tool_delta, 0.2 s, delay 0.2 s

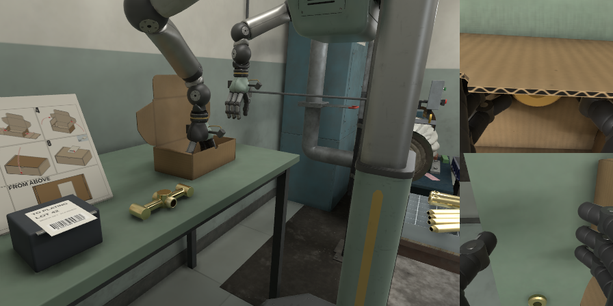R 45 172 1187, 0 100 0, -53 0 -85, 75, tips 0 -47 145, 23 45 147, 0 45 146, -23 45 146. L -97 312 941, 1 100 -1, -54 0 -84, 63, tips 0 43 145, 23 -29 147, 0 -38 146, -23 -31 146. Base. Camera 336, 1 28 96, 100 -2 0

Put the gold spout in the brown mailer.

R500500500500500500499t500501500i500500500m500501500 L500501433500500500504t500501500i500488500m500496500r500490500 B500500500
